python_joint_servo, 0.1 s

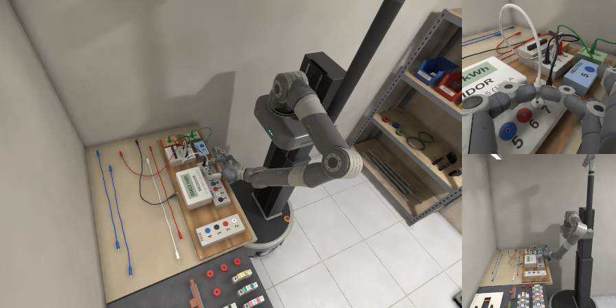R joints -87 88 -24 128 -75 39 -78, 396 -22 941, 63 -72 -28, -76 -65 -4, 4, tips 0 -16 159, 30 93 177, 0 11 161, -30 93 177. Torso joints 969. Base. Camera 702 679 1952, -34 -55 -76, -91 40 11
arm.servo_j([-1.523, 1.542, -0.419, 2.237, -1.311, 0.682, -1.367])
arm.gripper.move(0.004)
arm.move_thumb(0.000, -0.016, 0.159)
arm.move_index(0.030, 0.093, 0.177)
arm.move_middle(0.000, 0.011, 0.161)
arm.move_ring(-0.030, 0.093, 0.177)
torso.move(0.969)
base.move(0.000, 0.000, 0.000)

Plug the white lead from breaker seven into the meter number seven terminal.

arm.servo_j([-1.522, 1.553, -0.412, 2.226, -1.305, 0.692, -1.370])
arm.gripper.move(0.000)
arm.move_thumb(0.000, -0.006, 0.152)
arm.move_index(0.030, 0.093, 0.176)
arm.move_middle(0.000, -0.004, 0.152)
